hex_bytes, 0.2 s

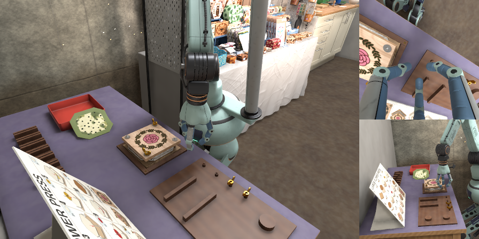R 51 469 591, -1 100 0, 66 1 -75, 36, tips 0 -27 146, 22 13 146, -22 13 146. Base. Camera 560, 1 54 84, 100 -1 0

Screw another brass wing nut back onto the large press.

83AAAD80B7FC800787B9D800800800800800800800800800800800800
